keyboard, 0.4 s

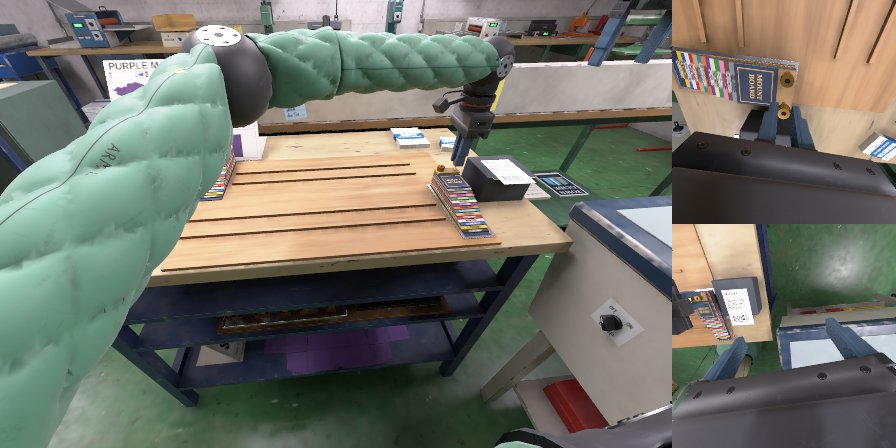R 561 92 607, 0 100 0, 97 0 24, 110. L 304 309 608, 0 100 -1, 2 1 100, 17. Camera 401, 0 65 76, 100 1 0

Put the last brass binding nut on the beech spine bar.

L> a1 f9 x3
